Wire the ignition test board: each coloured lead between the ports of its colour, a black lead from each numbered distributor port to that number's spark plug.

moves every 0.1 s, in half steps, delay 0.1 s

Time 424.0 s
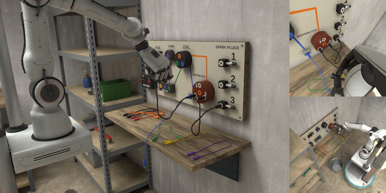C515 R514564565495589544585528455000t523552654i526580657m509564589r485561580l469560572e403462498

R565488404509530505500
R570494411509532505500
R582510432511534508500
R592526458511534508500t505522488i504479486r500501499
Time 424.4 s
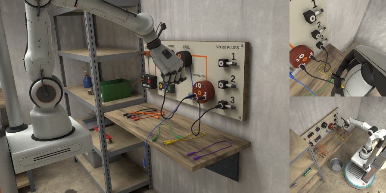C515 R529561546502585553571536440000t523552654i526580657m509564589r485561580l469560572e407463499

R602538477511534506500t506524487i505477485
R600542489510532503500
R595538497510528503500
R584532503508524503500
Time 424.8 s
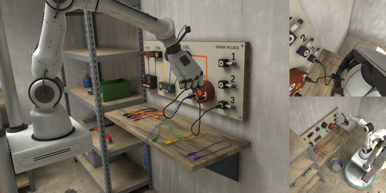C515 R551567541510580559553546429000t524551654i526580657m509564589r486561579l469560572e427467502

R568522507506516501500
R549514509502508498500
R527504506
hold
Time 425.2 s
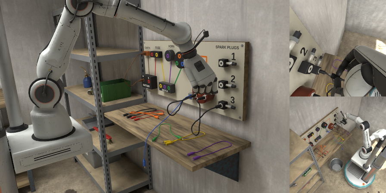C515 R566572543515577561543551425000t524551654i526580657m509564589r486561579l469560572e442473505

Rt506523488i505478486
Rt505519491i504482489m500501498r500501499l500500499
Rt504514493i503486492m500501497r500502497l500501498
Rt504511495i502490494m500501498r500501498l500500498
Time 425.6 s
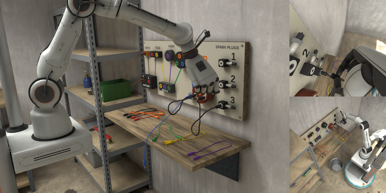C515 R568572543516578561543550425000t524551654i526580657m509564589r486561579l469560572e443473505

Rm500499500l501500500
Rt503511495m500499502r500499501l501499501
hold
hold
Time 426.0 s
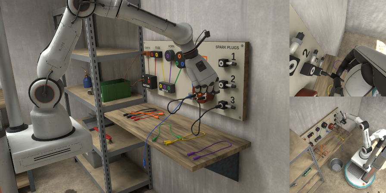C515 R568572543516578561543550425000t525551654i526580657m509564588r486562578l468560571e443473505

hold
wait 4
R517500506497494506500
R534498517495486509500
R543498524494482511500t502512494i502488493r499500501l501500501
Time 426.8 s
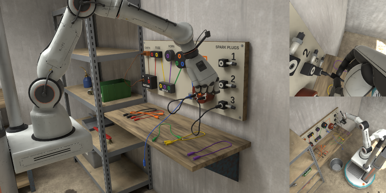C515 R569572544514578561544550425000t525551654i526580657m509564588r486561578l468560571e444474506

R538498521495484509500t503515493i503485492m500500501
R528498514495488505500t503517491i504483490
R517498506497492504500t503520490i504481488
R508498501t503522489i502478486
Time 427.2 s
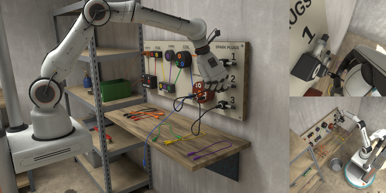C515 R576572549502582558548550428000t525551654i529580657m509564589r485561579l469560572e455482509

Rt504525486i497476483
Rt505524486
Ri504476484
hold
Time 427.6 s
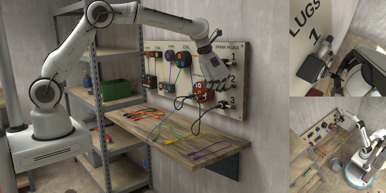C515 R577572549500582557549550429000t524551654i527580657m509564589r485561579l469560572e457484509

hold
hold
hold
hold
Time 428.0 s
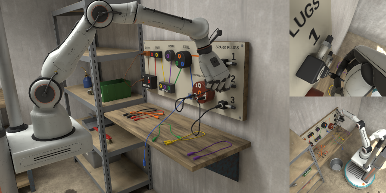C515 R577572549500582558549550429000t524551654i527580657m509564589r485561579l469560572e457483509

hold
hold
R502496500
R506494501
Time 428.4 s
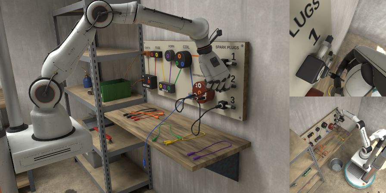C515 R577572549500582558549550429000t524551654i527580657m509564589r485561579l469560572e457483509

R508496501
R506498501
hold
R502500500
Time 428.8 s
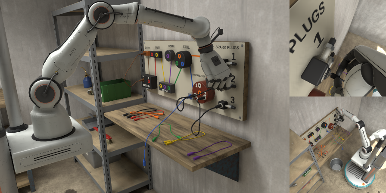C515 R579571550500582558549550429000t524551654i527580657m509564589r485561579l469560572e458485510

R504500501t507524487
R506500501
R508498503
R498500498
